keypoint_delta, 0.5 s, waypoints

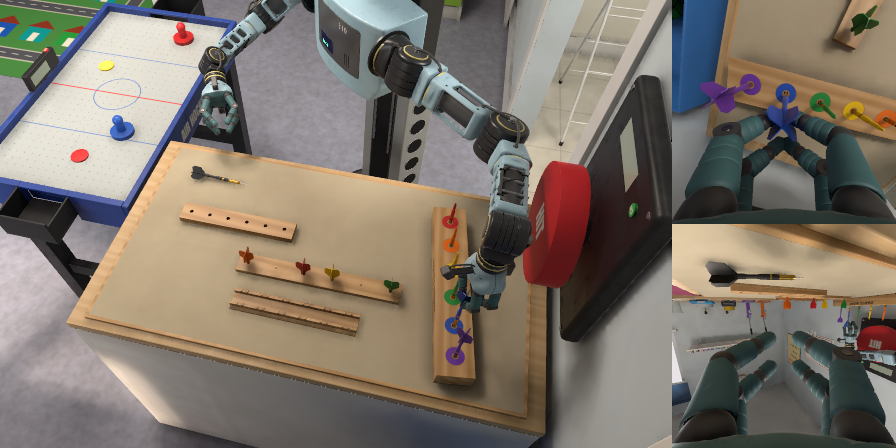R -308 1021 1064, 20 19 -96, 98 0 21, 15, tips 18 -16 131, 19 16 131, -19 16 131, -19 -16 131. L 274 972 512, -6 100 -5, -14 4 99, 0, tips 18 7 128, 19 -8 129, -19 -4 130, -19 4 130. Base. Camera 1142, 0 81 58, 100 0 0

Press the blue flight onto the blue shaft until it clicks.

R500500500495500499504500501t500500500i500500500m500500500r500500500 L476500517501500479535500511t500471480i500542462m500540459r500460459
